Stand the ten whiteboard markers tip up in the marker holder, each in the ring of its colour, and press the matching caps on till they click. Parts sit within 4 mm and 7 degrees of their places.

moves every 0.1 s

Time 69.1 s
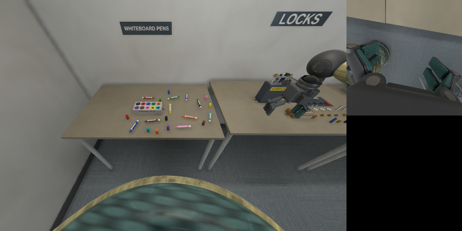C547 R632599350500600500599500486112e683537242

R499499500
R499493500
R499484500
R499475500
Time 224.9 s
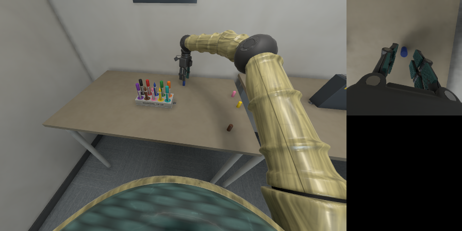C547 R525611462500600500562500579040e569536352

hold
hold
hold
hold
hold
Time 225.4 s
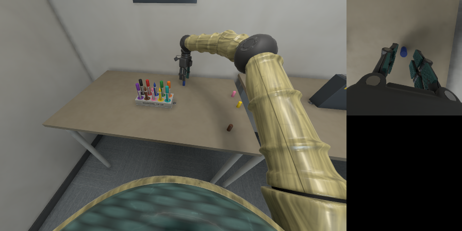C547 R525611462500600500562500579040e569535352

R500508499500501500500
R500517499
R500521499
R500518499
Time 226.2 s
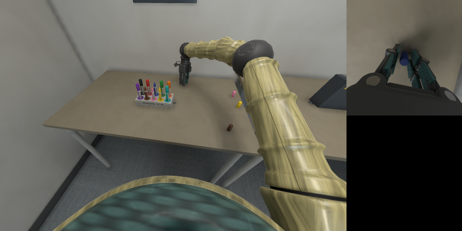C547 R525621462500600500562500578019e569539353

hold
hold
hold
R500498499
R498491497
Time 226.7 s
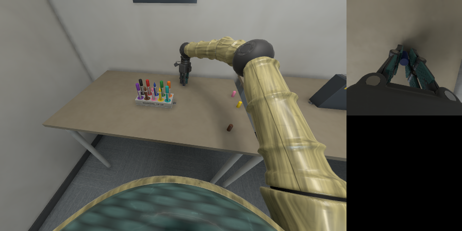C547 R525621462500600500562500578018e570539353

R494483494
R484474486500497500500
R473467477500494500500e501472490
R466465470500490500500
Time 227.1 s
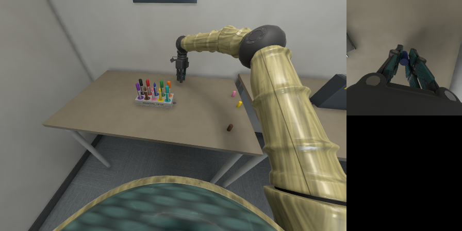C547 R516609455500600501557499582018e570530350

R463466466499487500500
R460468465499486500500
R458470464499485500500
R458471463499485500500e494476488
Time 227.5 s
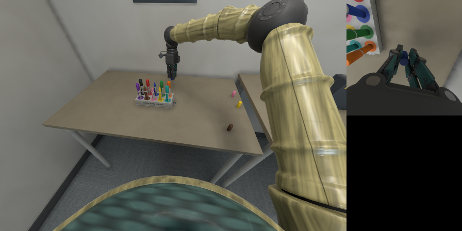C547 R499596439500600501539499592018e568516344

R459471463499485500500e494478488
R459473463499486500500e491479488
R457476463499486501500e489481489
R461483467500489501500e489485491
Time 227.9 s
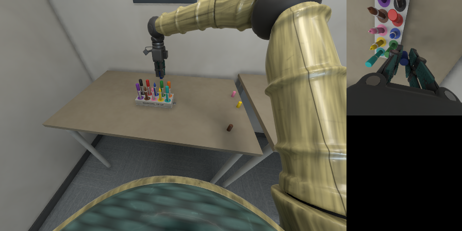C547 R484586425500600501521499598018e564506338

R469492472500494500500e489490493
R478500480499497500500e491495496
R487506488e495499500
R495506496
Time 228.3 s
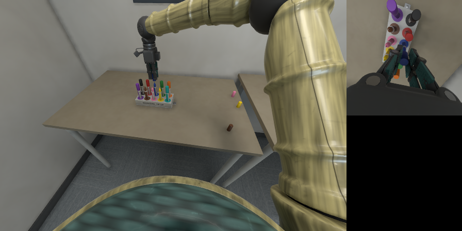C547 R473585416500600500515500599018e560503336

R499503499
hold
hold
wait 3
R500505500
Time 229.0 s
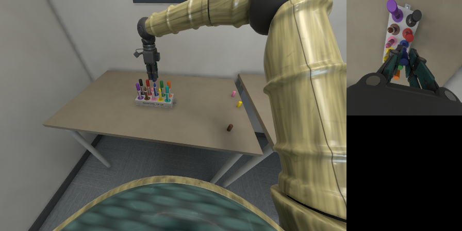C547 R473586416500600500515500599018e560504337

R500512500
R499516500
R499516500501500500500
R500515499
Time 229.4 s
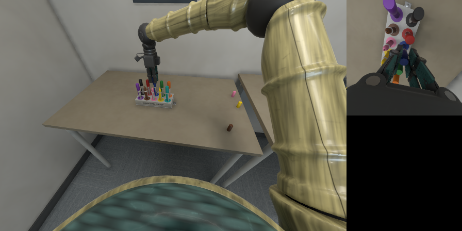C547 R473592416500600500515500599018e560505338

R500513499
R500511500
R500509500
R500509500
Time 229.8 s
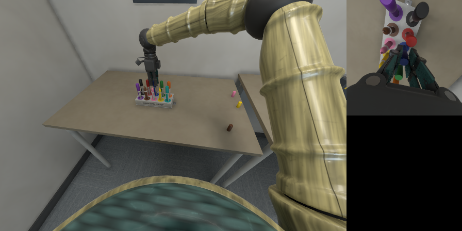C547 R473596416500600501515499599018e560506339

R500511500
hold
hold
R499501500e501504502
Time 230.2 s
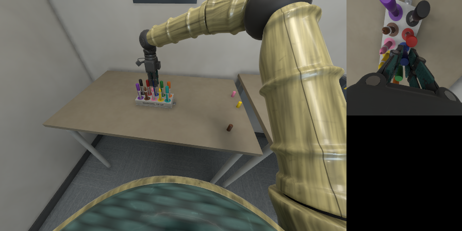C547 R473597416500600501515499599016e560507339

R499494500
R500488500
R500485499
R500491500
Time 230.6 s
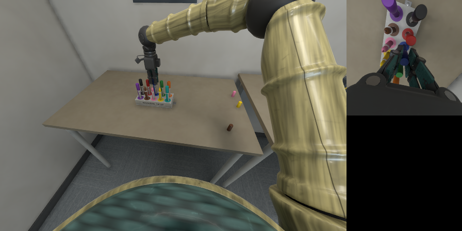C547 R473592416500600501515499599016e560505338

R500498501
hold
hold
hold
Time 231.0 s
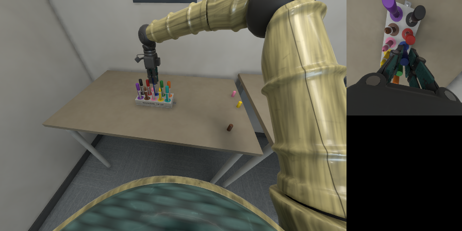C547 R473592416500600501515499599016e560505338

hold
hold
R500506500
R500513500
R500513500
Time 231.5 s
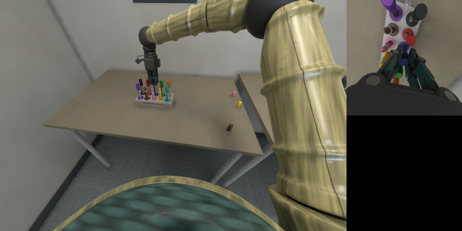C547 R473595416500600501515499599016e560506338

R500507500500500500514
R500502499
hold
hold
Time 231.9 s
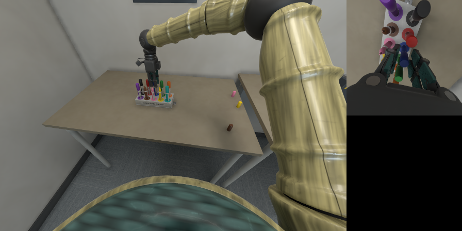C547 R473597416500600501515499599030e560507339

R500498500
R500490500
R503481499
R516472497500501500500e515487492
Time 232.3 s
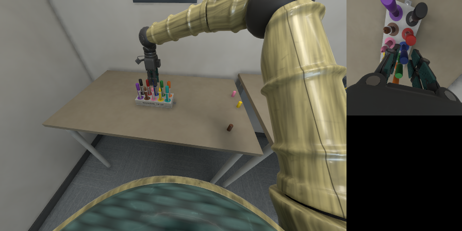C547 R474593415500600501515499599030e560505337

R531468495500502500511e528483488
R548476493500503500500e540483485
R558487491500505500500e547484482
R562498491499507500500e548488482
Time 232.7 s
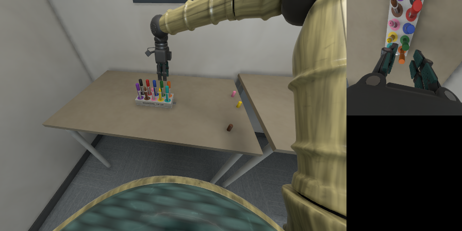C547 R489583413500600501518499598041e577498331

R563503491499508500500e547491482
R562507491499508500500e546494482
R562507490499508499500e545496481
R562508490500508499500e544498480
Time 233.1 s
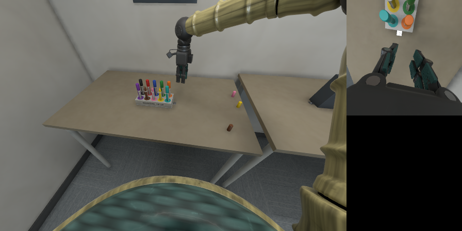C547 R519585409500600501531499595041e597495323

R562508491500507499500e542499479
R562507491499507500500e541500478
R562508490499508500500e540501477
R562508491500508499500e538502477
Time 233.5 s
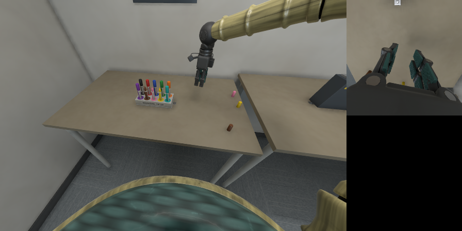C547 R547589405500600500542500591041e616495313

R562507491500508499500e537504476
R562508491499508500500e536506476
R562508491499508500500e535507476
R561510490500508499500e533508476
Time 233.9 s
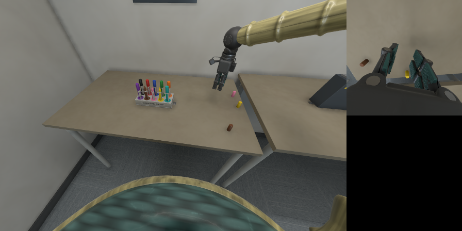C547 R574592401499600500552500585041e632497303

R560513490500507499500e531510477
R559519491500507499500e530513480
R556523492500506499500e527515483
R547527493
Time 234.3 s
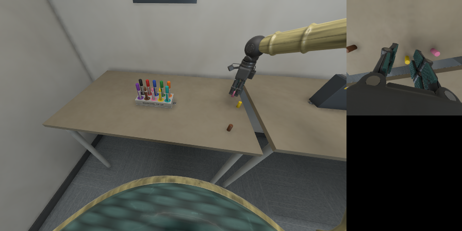C547 R599600398500600500561500579041e646503294

R536527494500502499500
R522522496
R512516498
R505508499
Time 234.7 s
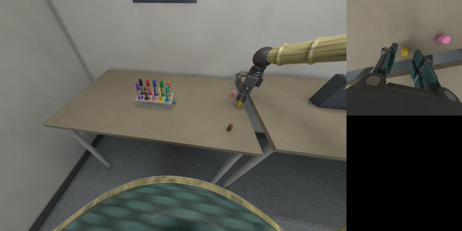C547 R610609396500600500562500578041e651508292

R501502500500500500500
hold
hold
R499500500
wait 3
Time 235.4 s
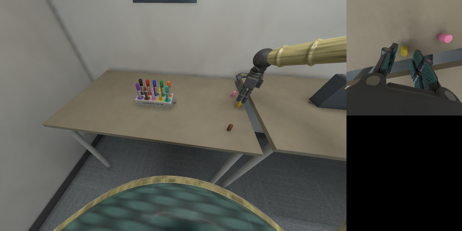C547 R611611396500600500562499578041e651508292

R499508500
R498517501e503509506
R499521501e503510507
R500519500
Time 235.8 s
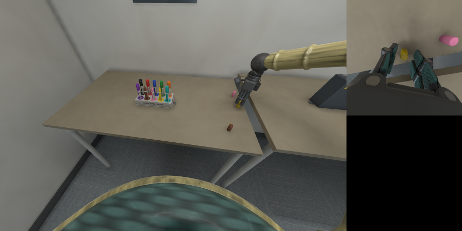C547 R611617396500600500562500578041e652511294

R499514499
R499508500500499500460
hold
hold
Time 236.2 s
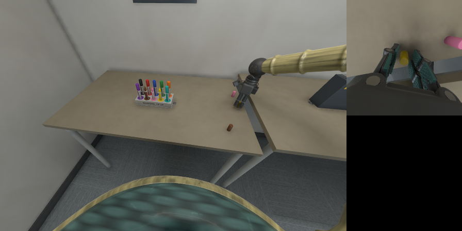C547 R611621396500600500562500579035e652512295

hold
hold
R499500500
R499499500
R496491500
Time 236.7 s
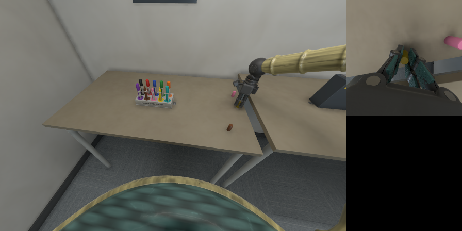C547 R611621396500600500562500579016e651512295

R490482500
R474474501
R459470502500498500500e483484506
R448471502500495500500e479484510
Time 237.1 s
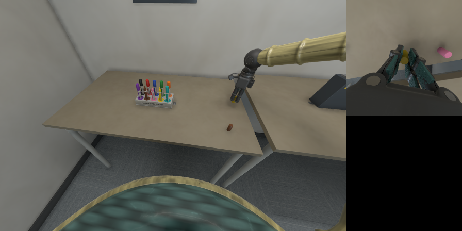C547 R598610397500600500560499580016e647506296

R443473502500494500500e475484513
R441476502500493500500e472484516
R439477503500492501500e471486517
R439478503500491501500e470487517
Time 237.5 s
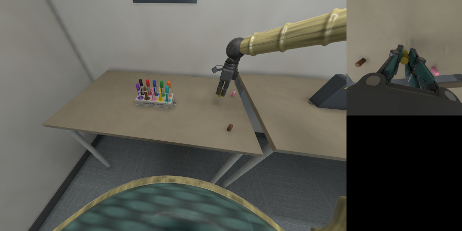C547 R576601397501600501552499585016e635499302

R439478503500491501500e469489517
R440479503500491500500e468489517
R440479502500491500500e467490517
R439478502500492501500e465491517
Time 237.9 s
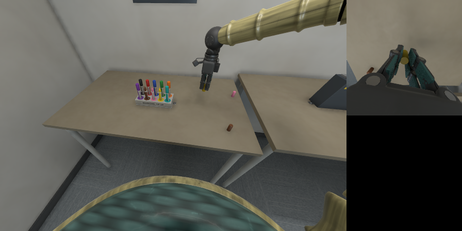C547 R546590398501600500539499592016e620494310

R439478503500492501500e464492516
R439478503500491501500e462493516
R439479503500491500500e461495516
R439481502500491500500e460496516
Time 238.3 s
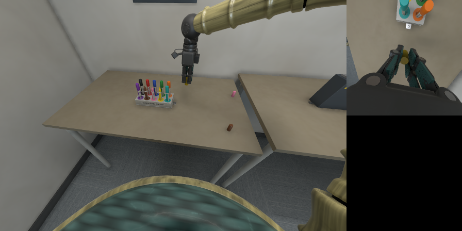C547 R520580399501600500526500596016e603491317

R439485502500492501500e459498516
R438491503500493501500e457501517
R438499503500494500500e456505518
R447510503500495500500
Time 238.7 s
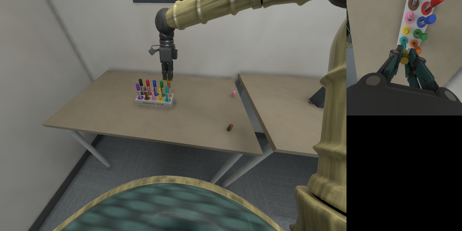C547 R493578400501600500516500599016e584491324

R457518502
R473519501501499501500
R485516500
R495509500
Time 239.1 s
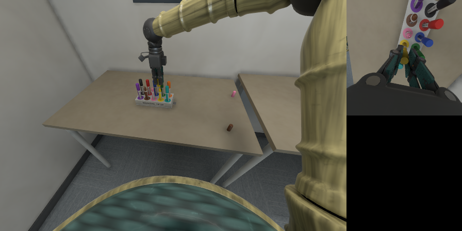C547 R482585401500600500515500599016e573494329

hold
hold
hold
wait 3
R501505500
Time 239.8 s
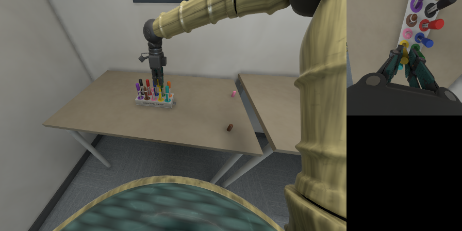C547 R483586401500600500515500599016e573494329

R501511500499500499500
R501515500e500508506
R500516500
R500515499
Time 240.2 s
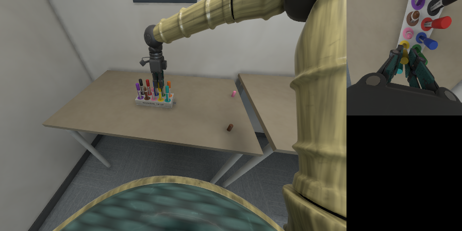C547 R483590401501600499515500599016e573497331

R500513499
R499511500
R500509500
R500509500
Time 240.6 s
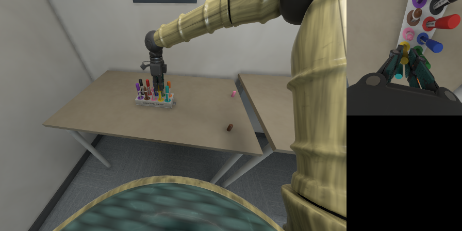C547 R483595401501600500515500599016e572498332

R500512500
hold
hold
R500506500
R500499500
